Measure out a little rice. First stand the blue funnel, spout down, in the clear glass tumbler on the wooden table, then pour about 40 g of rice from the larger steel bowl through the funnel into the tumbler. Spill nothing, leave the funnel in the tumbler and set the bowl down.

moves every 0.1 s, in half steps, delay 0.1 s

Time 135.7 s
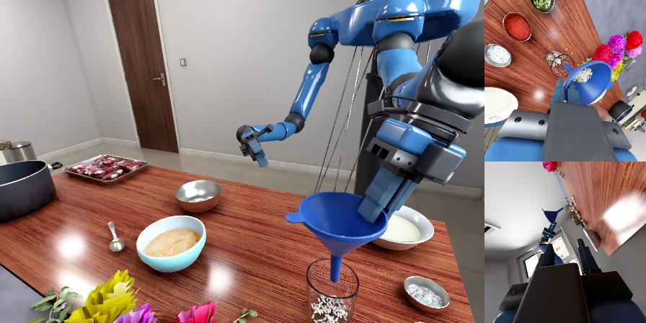C521 R509572445521506402536592513046e557573556 L541552331457590495411456488009e595522406

L515538518
R500502497 L511396495
L494456487
L474600491
L474542498
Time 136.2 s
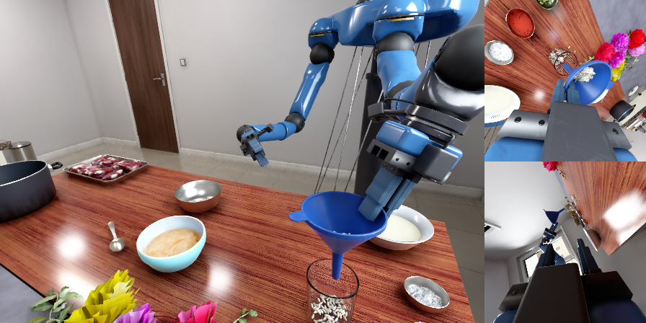C521 R510572446521506402536593513046e557573556 L542559334457590496411457488009e595527407

R498502497 L491400504
L517460503
R505496504 L533602499
L524544488
R498502497 L501400484
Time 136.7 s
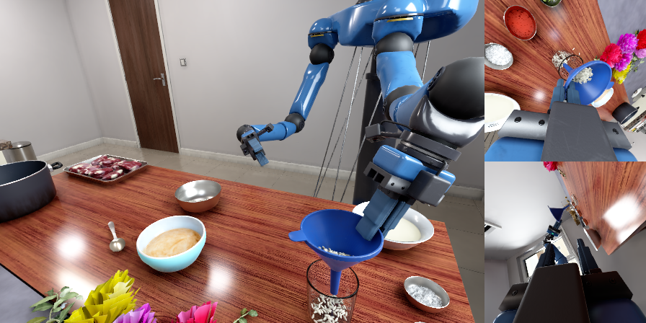C521 R510572446521506402536592513046e557573557 L543564333457590496411456488009e596529408

L486458508
R501496504 L481602535
L491544526
R500500497 L508398504
L509440489
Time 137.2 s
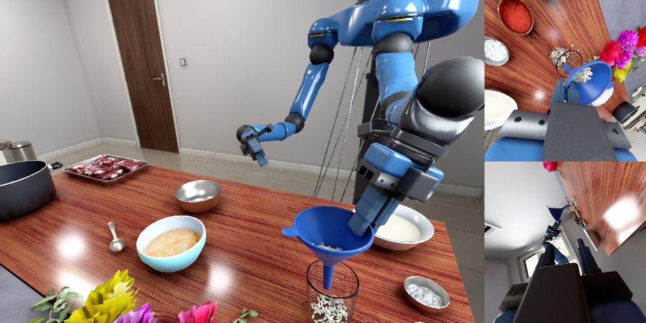C521 R509572446521506402536592513046e557573557 L540559336457590496411457488009e595533410

R502498503 L499586478
L490592475
R498502497 L488444486
L497402507
R502496506 L520540525
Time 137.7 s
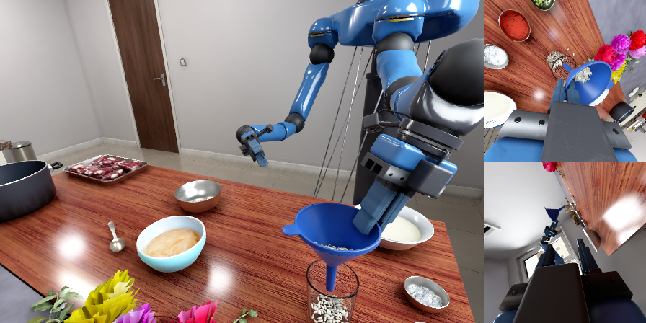C521 R509573445521506402536592514046e557573556 L539554331457590495411456488009e594524406

L528594522
R500502497 L519464499
L498410490
R501496502 L476542500
L469594512
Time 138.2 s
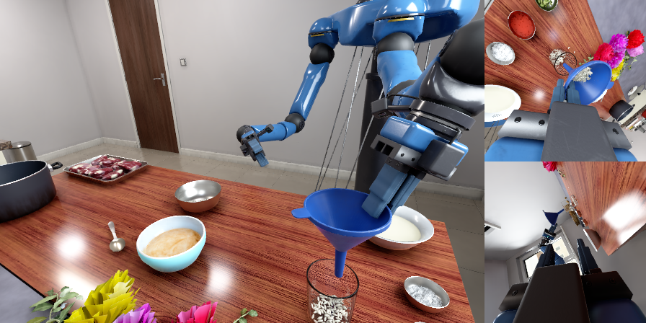C521 R510572446521506402536593513046e557573556 L541560333457590496411457488009e595528407

R497502500 L486460512
L508408501
R504496502 L522540487
L519594479
R499502498 L505462482
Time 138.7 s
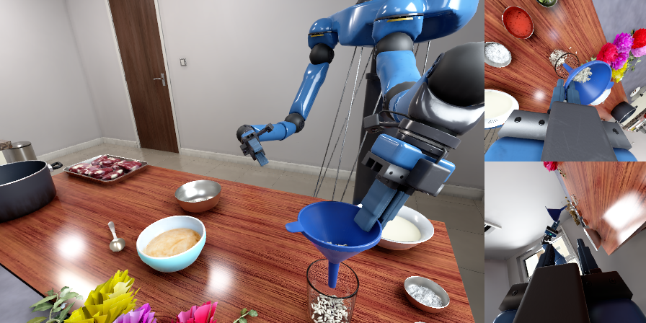C521 R510572447521506402536592513046e557573557 L542565332457590496411456488009e596529407

L493406500
L495528528
R501498504 L501608536
L509492516
L511392495
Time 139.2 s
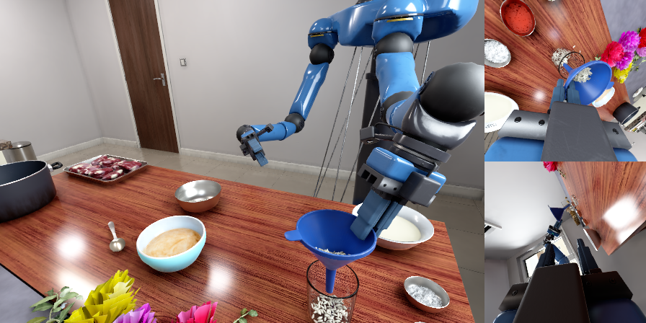C521 R509572446521506402536592513046e557573556 L541565336457590496411457488009e595534410

R502496503 L497488485
L480614482
R499502498 L479534491
R498502494 L490390502
L506436508
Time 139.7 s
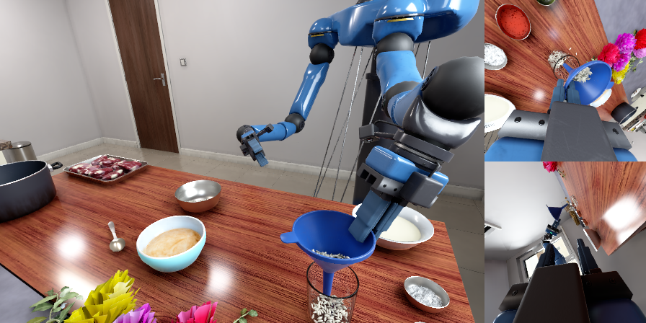C521 R509573445521506402536592514046e557573557 L539559332457590496411457488009e594527408

R502496506 L519572509
R501500502 L515600504
L505546497
hold
R501498504 L501498504
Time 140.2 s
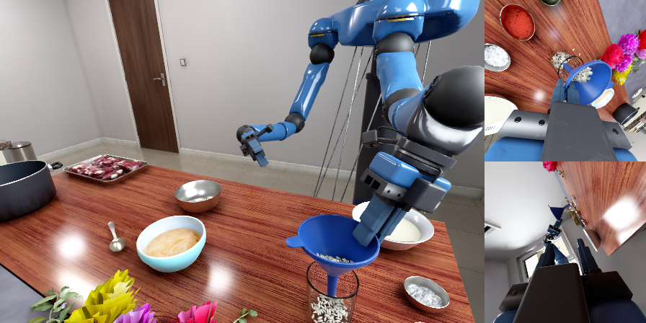C521 R509572445521506402536592513046e557573556 L541566333457590496411457488009e595531409

hold
R501498502 L501498502
hold
L500496500
L507438507
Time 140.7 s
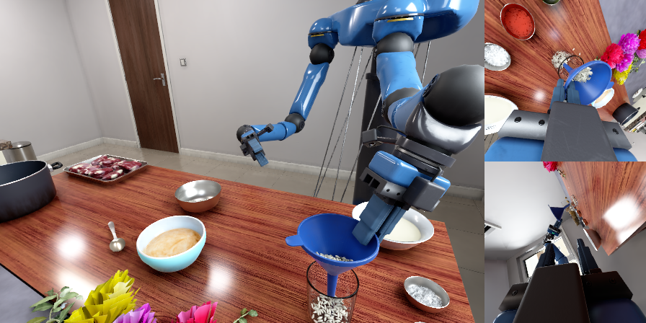C521 R510572446521506402536592513046e557573556 L541566334457590496411457488008e595531409

L514372517500500497500
L505436507
L486560488
L478632472
L483536483
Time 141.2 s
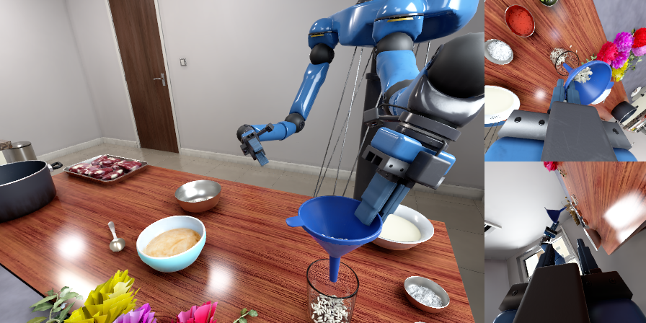C521 R510572446521506402536592513046e557573556 L540566333458591497410458488009e594526407

L497384510498500501500
L513422518
R503494508 L525586507
L522570497
R498504494 L514416492
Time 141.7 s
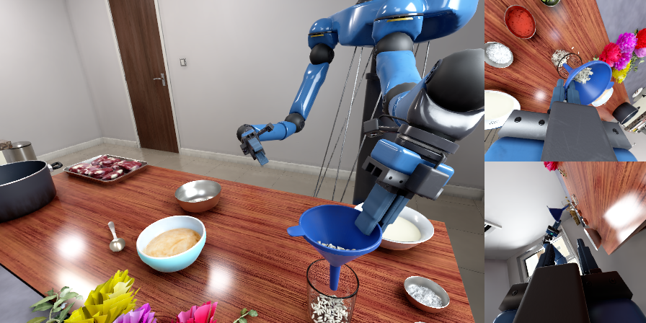C521 R510572447521506402536593513046e557573556 L543566335458591497410458488009e595529408

L493432500
R502496506 L472584512
L475566517
R498502497 L502412516
L514414502
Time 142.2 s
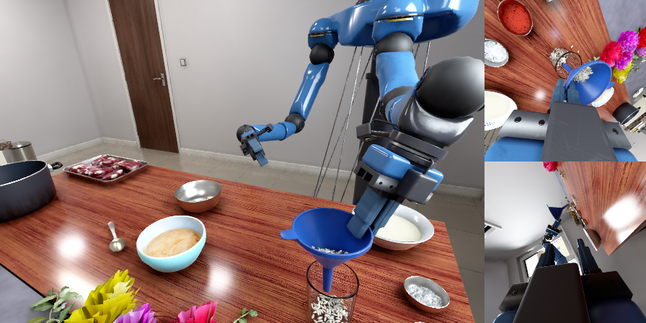C521 R509572446521506402536592513046e557573557 L540560335458591496410458488009e594530409

R504496502 L510548483
L501624467
R497502500 L498514480
L500382503
L502454520
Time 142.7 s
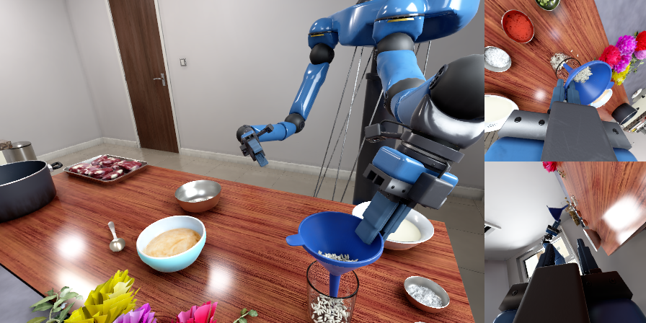C521 R509573445521506402536592514046e557573557 L541559331458591496410458488009e595525407

L506600525
R502500499 L512544514
L516398501
R503498500 L500440493
L475584488
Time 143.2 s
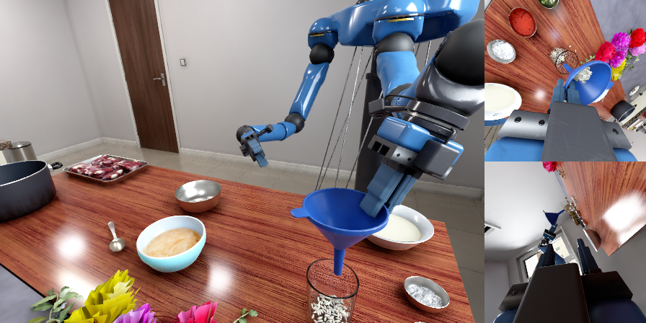C521 R510572445521506402536592514046e557573556 L543551334457590495410457488009e595528407

R500500503 L470592492
L490444507
R499500498 L510404510
L522540497
L522592487
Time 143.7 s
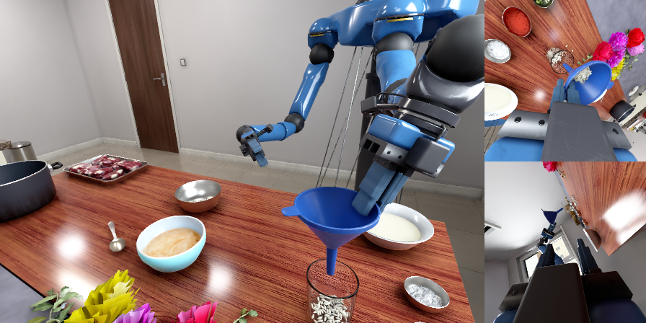C521 R509572446521506402536592513046e557573556 L540554334458590495410457488009e594525407

R499502496 L512462489
L498412501
R502498503 L484542519
R502498506 L484592526
L504460519
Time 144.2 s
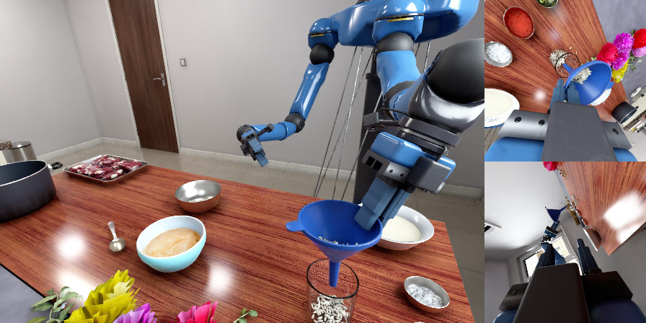C521 R510572446521506402536592513046e557573557 L540564335458591496410458488009e595531409

L515392504
R501496502 L506492488
L490604475
L484598474
R499502496 L491460494
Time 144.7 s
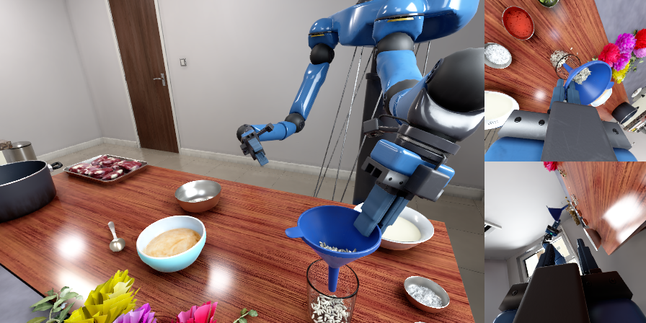C521 R510572446521506402536593513046e557573556 L541565333458591497410458488009e595527407

R502500499 L503384515
L515502518
L522602511
R498502497 L520500501
R498502494 L508402497
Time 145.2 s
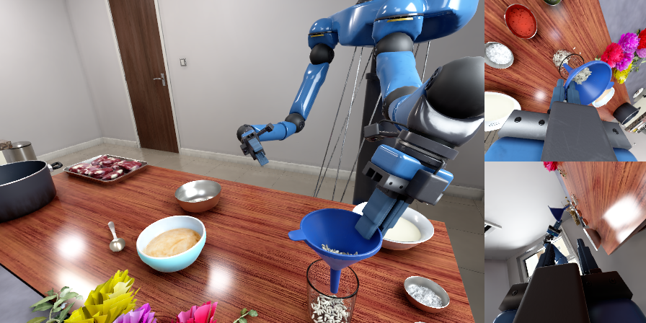C521 R510572447521506402536592513046e557573557 L543564334458591497410458488009e596531408

L481504501
R502496506 L466598507
L485494513
R499502498 L508396511
R503498500 L517492493
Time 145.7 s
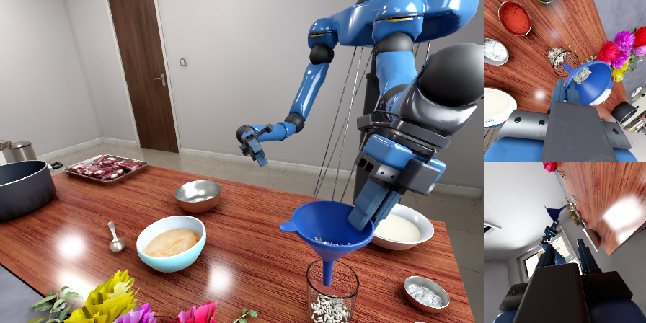C521 R509573446521506402536592513046e557573556 L540553335458591496410458488009e594527407

L513612474
R499500498 L507532478
L500392497
L497458517
R502496506 L496602529
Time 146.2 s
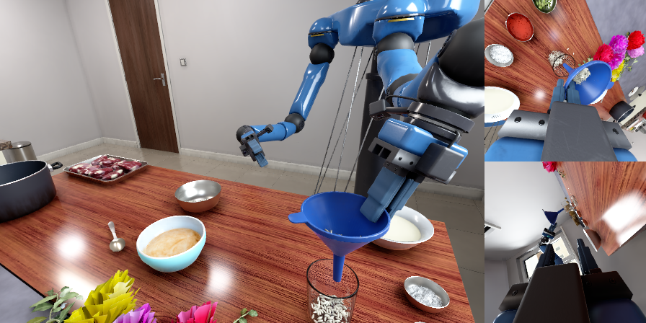C521 R509572445521506402536592514046e557573556 L542551331457590495410457488009e595522406

L505544521
R500502497 L516396506
L505430494
R502496503 L484566484
L472618478
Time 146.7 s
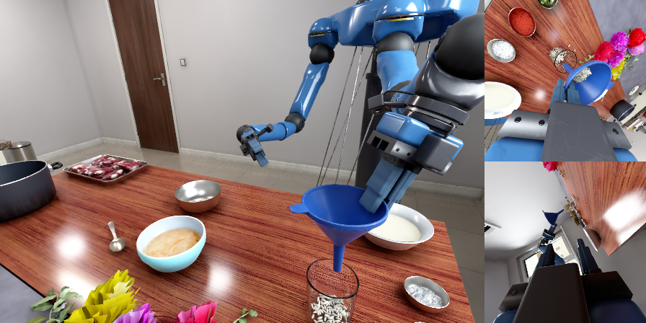C521 R510572446521506402536593513046e557573556 L541559334458591496410458488009e595527407

R498502497 L485496493
L502380513
R502496503 L518468512
L526600499
R500500500 L520528491
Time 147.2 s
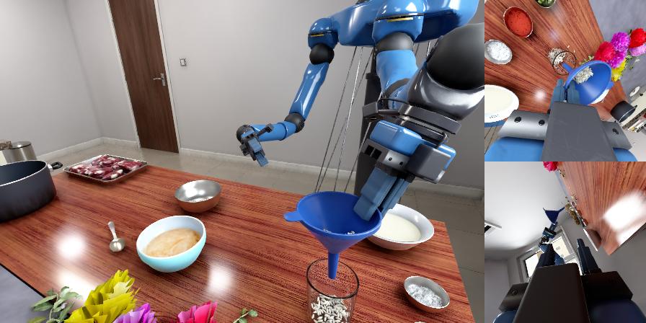C521 R510572447521506402536593513046e557573556 L542564334458591496410458488009e595529408

L507398493
R500498500 L486470508
L472600520
R500500503 L487526519
R499502496 L511390512
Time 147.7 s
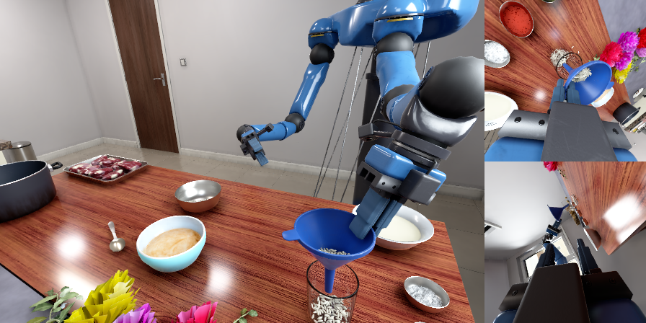C521 R509572447521506402536592513046e557573556 L540566336458591497410458488009e594530408

L514440495
R502496503 L504572478
L495616469
R499502498 L494492485
L500378507
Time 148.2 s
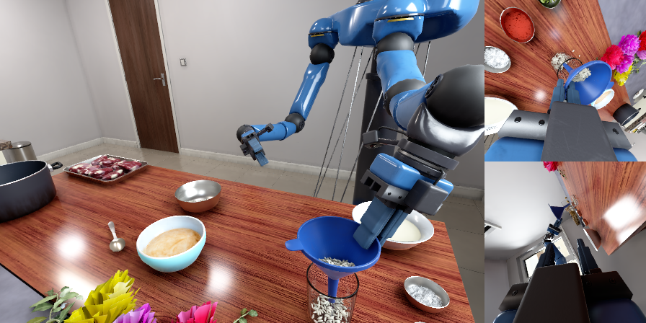C521 R509572446521506402536592514046e557573556 L540563331458591497410458488009e595525407

L507468520
L515602521
L517528510
R498504494 L516394498
L500450497
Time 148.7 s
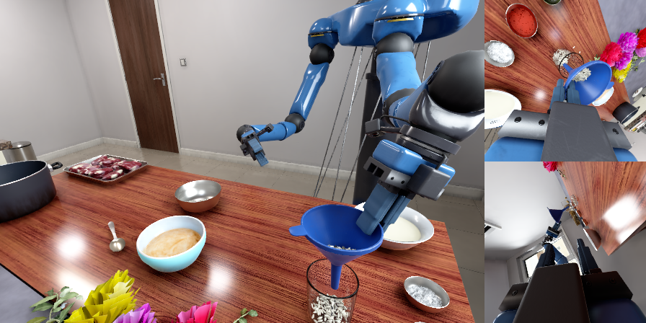C521 R509573445521506402536592514046e557573556 L544554334458591496410458488009e596527407

R502496506 L484582499
L484596499
R498502497 L494538495
L500504497
R503496500
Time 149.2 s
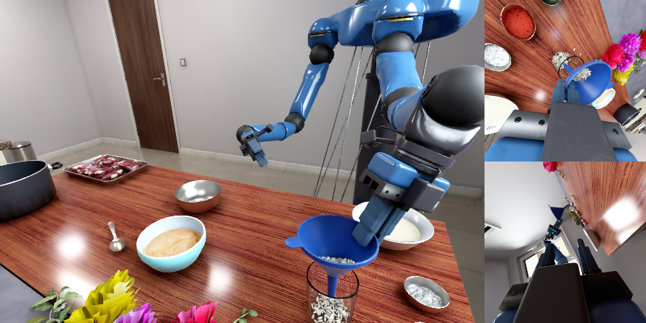C521 R509572446521506402536592513046e557573556 L541566333458591496410458488009e595530408

hold
hold
hold
L497502500
hold
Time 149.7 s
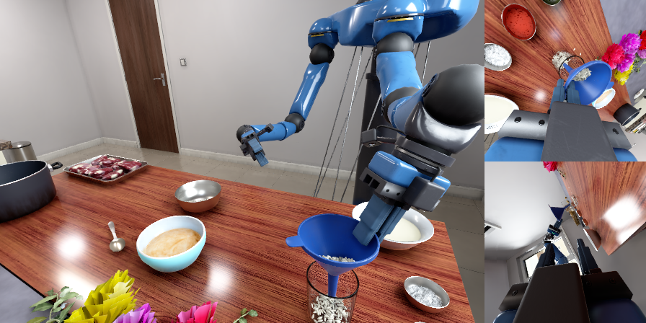C521 R510572446521506402536592513046e557573556 L541566334458591496410458488008e595531408

hold
hold
L509418513
R500500500 L514358524
L506430508
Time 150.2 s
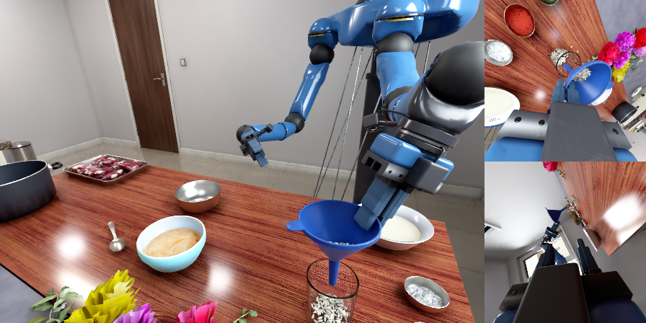C521 R509572446521506402536592513046e557573556 L542555335458590496410457488009e595530408

L492540486
L487592470
L483598465
L487560478
R501498502 L496466505
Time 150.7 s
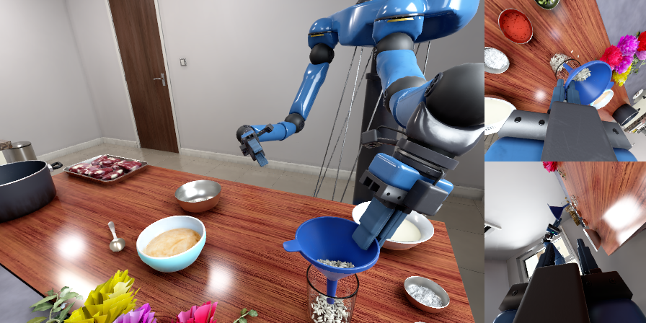C521 R509572446521506402536592513046e557573556 L540568331458591497410458488009e594524406

L504392527
L506380533
L511492509
L518624480
L518562487
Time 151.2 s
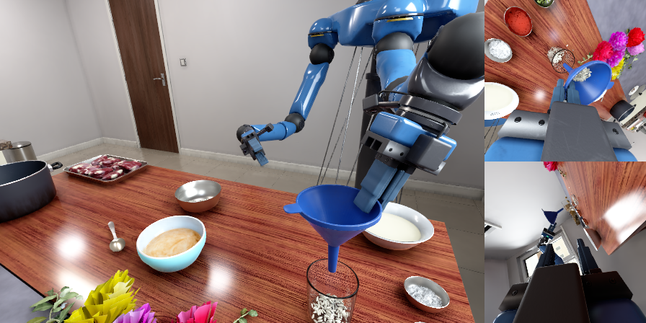C521 R510572447521506402536593513046e557573556 L541557334458591496410458488009e594525407

L511400509
L494436512
L474590501
L478584501
R498504494 L500448514
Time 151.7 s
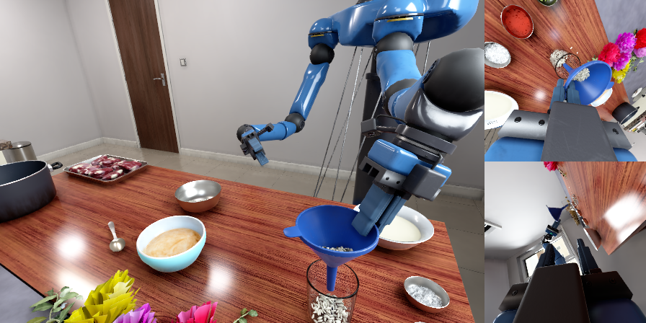C521 R510572447521506402536593513046e557573556 L540565334458591497410458488009e594527407

L514370527
R503494505 L512440514
L504540485
R500502500 L499596467
R498504494 L497604461
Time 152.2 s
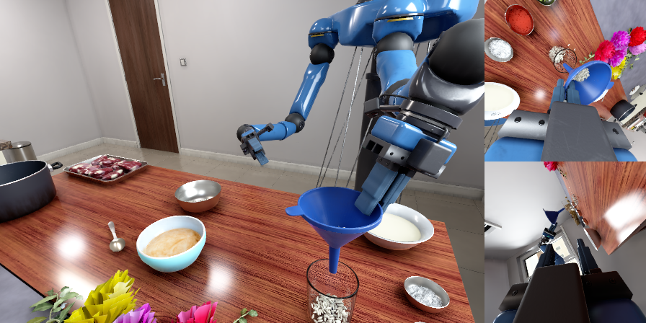C521 R510572447521506402536593513046e557573557 L541560333458591497410458488009e595526407

L500554476
L501450504
L500374524
L502402528
L502546510
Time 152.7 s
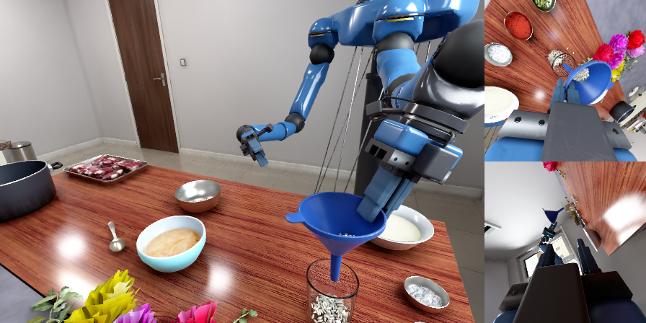C521 R510572446521506402536593513046e557573556 L541550333458591495410457488009e594523406

L504622499
L513500508
L514380517
L501440509
L486554490
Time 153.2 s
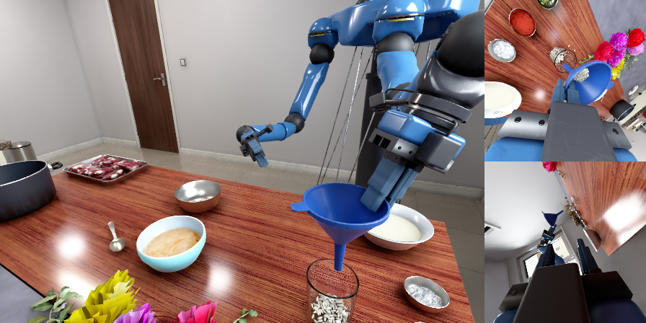C521 R510572445521506402536592513046e557573556 L543550335458590496410457488009e595527407

R499502498 L476610473
L479594473
R500500497 L492502499
L503410522
L509374533498500501500
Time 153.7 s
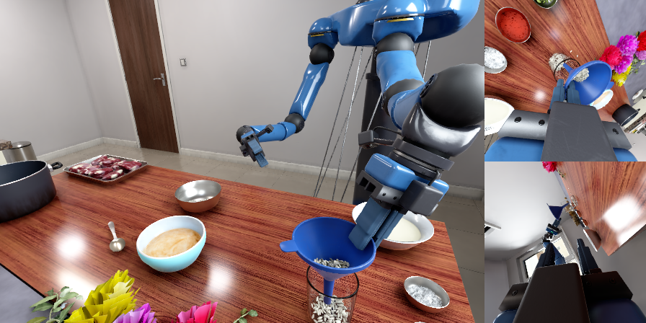C521 R509573445521506402536592514046e557573556 L539563332458591496410458488009e594525407

R501498504 L509434520
L512560486
L515638462
L512528479
R502498499 L506384513
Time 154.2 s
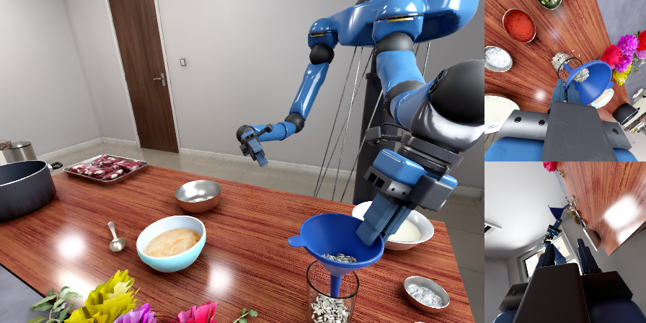C521 R509573446521506402536592513046e557573556 L542566331458591497410458487009e595527407

L495452521
L482600510
R499502498 L490556510
L509404520
R502498499 L514392517
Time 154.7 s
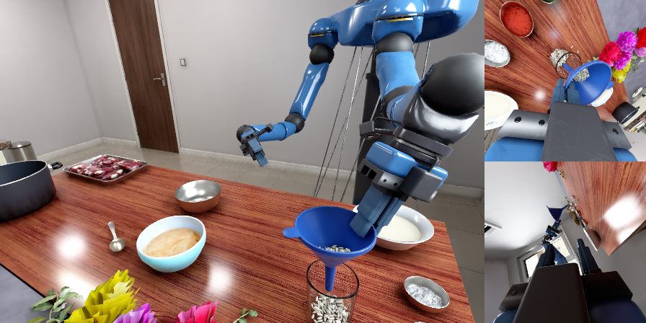C521 R509573445521506402536592514046e557573556 L541555335458590496410457488009e595529408

L506492498
R501498504 L494572477
L489596464
L489592464
R500500500 L495520486
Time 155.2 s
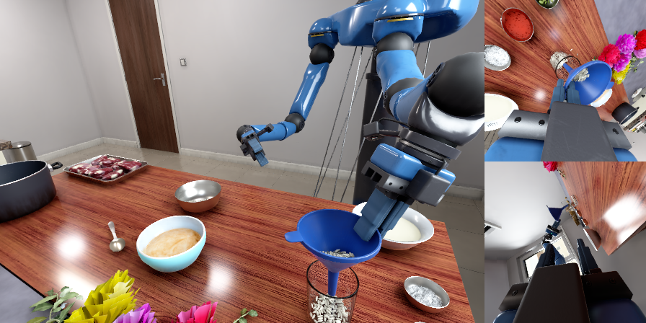C521 R509572446521506402536592513046e557573556 L540566331458590497410458488009e595525407

L500426514
R502496506 L504382529
L504402527
L508528504
L514632488
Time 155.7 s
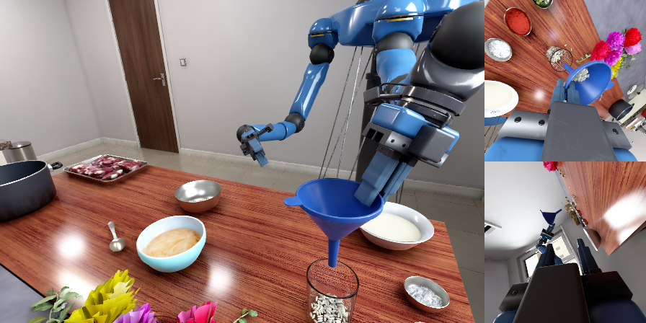C521 R510572446521506402536593513046e557573556 L541549334457590495410457488009e594523406

L517534496
L514388512
L495442511
L475584493
L471612486
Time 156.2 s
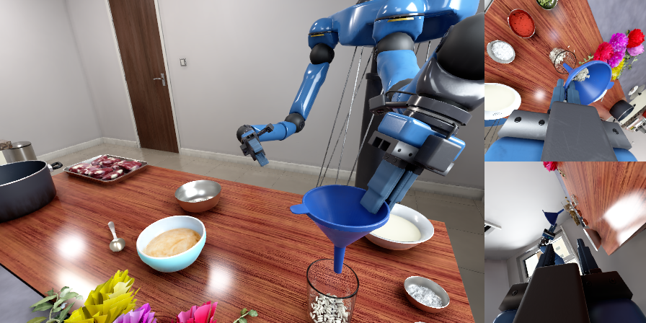C521 R510572447521506402536593513046e557573556 L541560334457590496410457488009e595526407

R498504494 L490498502
L508388526
R502494503 L515390528
L512496499
R500500503 L505594469
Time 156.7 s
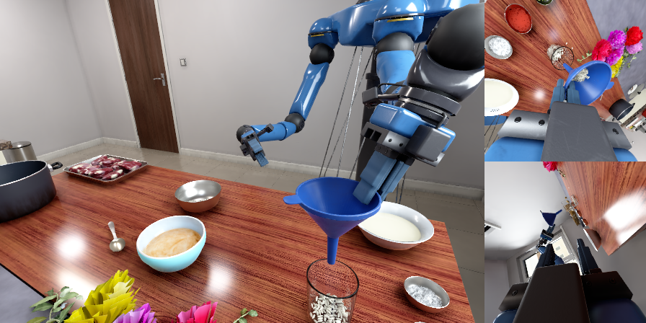C521 R510572446521506402536593513046e557573556 L541550336457590495410457488009e594527407

L502624457
L502522479
R503498500 L503382515
R503494508 L501402529
L497566517
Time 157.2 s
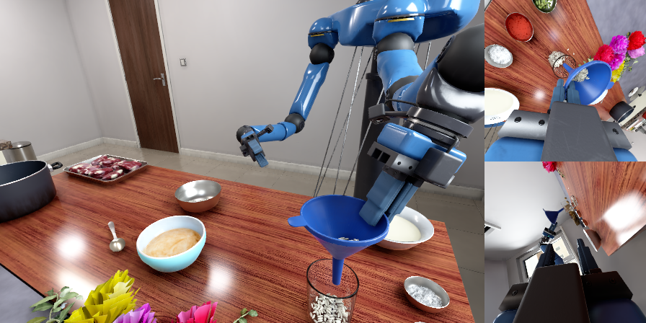C521 R510572445521506402536592513046e557573556 L542551332457590495411457488009e595523406

R499500498 L500594507
L510448515
R500500497 L513388515
L503474500
L489564484
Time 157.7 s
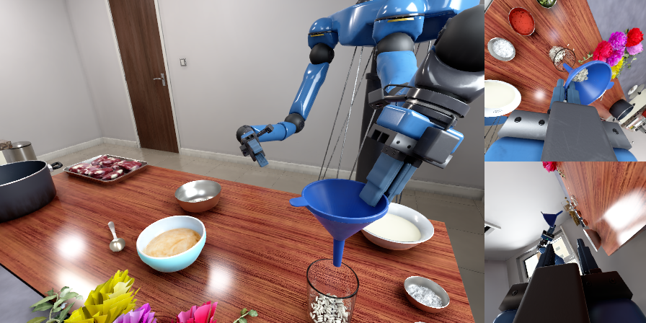C521 R510572446521506402536592513046e557573556 L543550335457590496410457488009e595527407

R499502498 L480596472
L481598469
R499500496 L490528490
L500430517
L506376533
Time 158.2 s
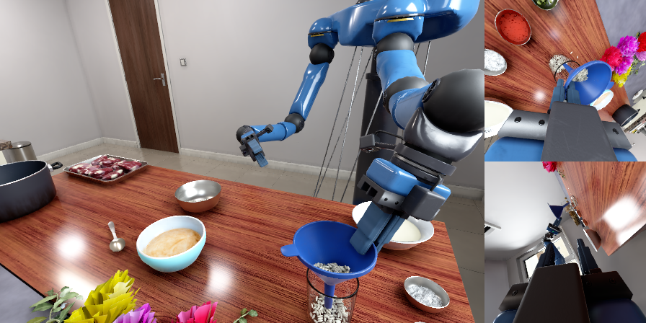C521 R509573445521506402536592514046e557573556 L539565331457590496410457488009e594524406

L508412526
R500500500 L514552492
L519622472
R501502494 L516500491
L505398514
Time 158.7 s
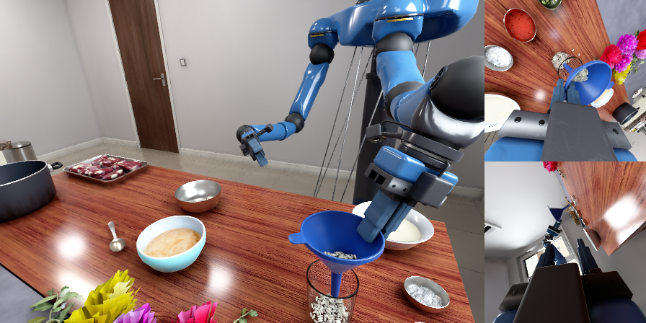C521 R509573445521506402536592514046e557573556 L543560332457590497411457488009e596527407

L486500512
L476606504
R499502498 L490524510
R498502494 L509392523
L515400518
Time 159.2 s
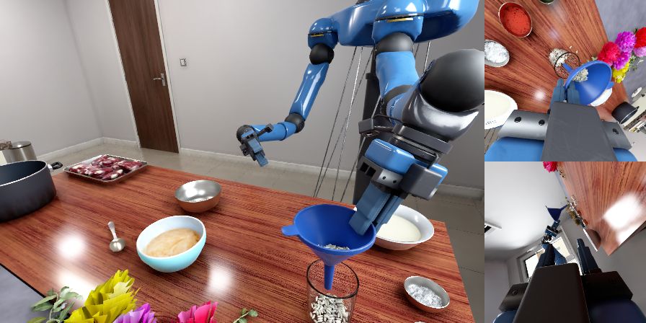C521 R509573446521506402536592513046e557573557 L540558335457590496410457488009e594529408

L508500497
L498572477
R498504497 L495596465
L495592465
R502498499 L497522485
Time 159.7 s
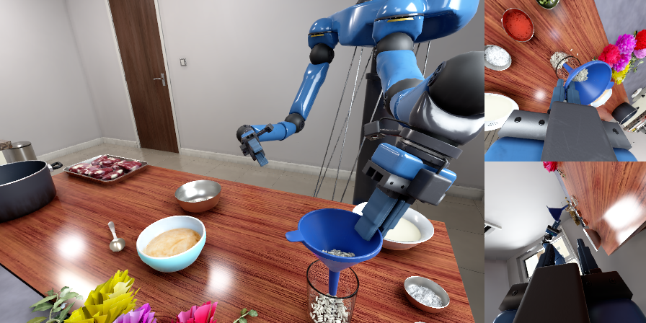C521 R509572446521506402536592513046e557573557 L541565331458590497410457488009e595526407

R502496503 L501428512
L502376528
L501414526
L505552507
L511622495
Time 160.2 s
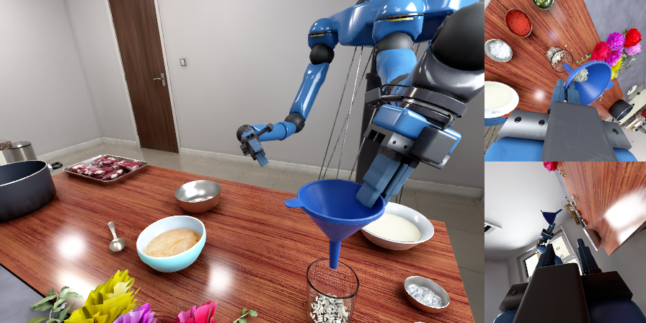C521 R510572447521506402536593513046e557573556 L541556334458590496410457488009e594526407

L515498504
L512390516
R502494506 L500480510
L487596495
R499502498 L488590489
